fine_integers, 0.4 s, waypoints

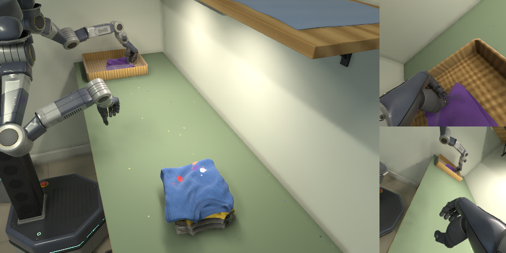R 342 -218 889, 3 10 -99, 21 97 11, 36, tips 14 21 124, 21 73 126, 4 73 125, -12 73 121, -28 75 109. L 545 551 811, -25 -3 -97, -96 -14 25, 0, tips 13 -37 125, 18 -52 126, 5 -51 126, -13 -48 122, -28 -49 109. Base. Camera 336 -1324 1563, 26 79 -56, 95 -30 1
34229,-21834,88895,3268,31049,1650,3636,1444,2122,12383,2094,7261,12556,385,7255,12539,-1223,7331,12140,-2753,7477,10935,54498,55107,81058,22246,-19259,-2535,0,1332,-3671,12500,1783,-5163,12579,476,-5105,12584,-1263,-4762,12198,-2776,-4918,10912,0,0,0

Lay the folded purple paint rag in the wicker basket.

34219,-21831,88900,3268,31049,1667,3639,1459,2121,12388,2071,7310,12536,361,7240,12563,-1258,7380,12179,-2701,7512,10923,54553,55178,81222,22680,-19635,-1877,2187,1486,-2753,12409,2111,-6655,12473,398,-6596,12439,-1265,-6511,12183,-2801,-6670,10934,1,-15,0
